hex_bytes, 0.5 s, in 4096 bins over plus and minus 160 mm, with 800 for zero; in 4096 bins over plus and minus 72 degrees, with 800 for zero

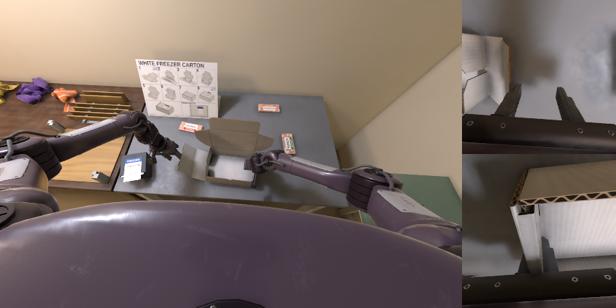R 121 820 344, 5 94 34, -99 1 12, 9. L -267 758 364, 25 97 -3, -96 25 12, 55. Base. Camera 838, 0 89 45, 100 0 0

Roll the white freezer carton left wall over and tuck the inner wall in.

800800800800800800FFF80938182E89C8047FE80E800800800
